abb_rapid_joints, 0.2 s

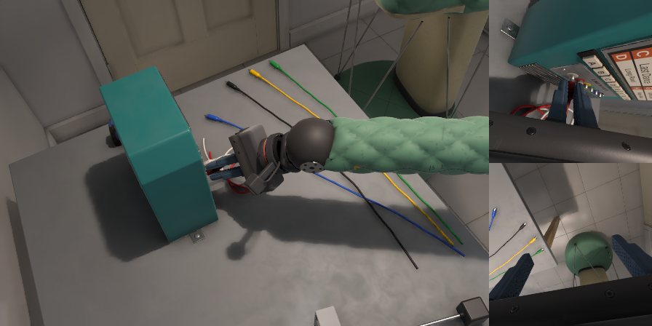R joints 111 24 -85 106 -68 97 -96, 639 60 293, 0 0 -100, 0 -100 0, 110. L joints 42 90 -46 115 95 -27 47, 737 521 85, 75 -42 -52, 10 -70 71, 10. Torso joints 474. Camera 773 1025 797, -10 -57 -81, -95 30 -9
T_ROB_R: MoveAbsJ [111.2,24.4,-85.2,106.1,-67.8,97.1,-96.0], vmax, fine, tool0;
T_ROB_R: g_MoveTo 110.0;
T_ROB_L: MoveAbsJ [41.5,89.9,-46.2,115.2,94.8,-27.0,47.5], vmax, fine, tool0;
T_ROB_L: g_MoveTo 9.9;
Set_torso [473.8];

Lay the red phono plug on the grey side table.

T_ROB_L: MoveAbsJ [41.1,91.7,-46.4,116.8,95.7,-27.1,47.1], vmax, fine, tool0;
T_ROB_L: g_MoveTo 0.1;
